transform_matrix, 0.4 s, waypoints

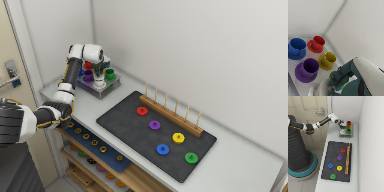R 661 -235 983, 3 2 -100, 100 -1 3, 6, tips 15 35 124, 24 56 126, 6 56 125, -11 43 56, -22 42 51. Base. Camera -370 -571 1815, 74 7 -67, 14 -99 5
matrix: 0.005 1.000 0.031 0.661 1.000 -0.006 0.024 -0.235 0.024 0.031 -0.999 0.983; gripper: 0.006; thumb: 0.015 0.035 0.124; index: 0.024 0.056 0.126; middle: 0.006 0.056 0.125; ring: -0.011 0.043 0.056; little: -0.022 0.042 0.051
base: 0.000 0.000 0.000

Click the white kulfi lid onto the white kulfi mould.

matrix: 0.005 1.000 0.029 0.661 1.000 -0.005 0.019 -0.234 0.019 0.029 -0.999 0.962; gripper: 0.000; thumb: 0.016 0.048 0.120; index: 0.022 0.049 0.123; middle: 0.005 0.051 0.123
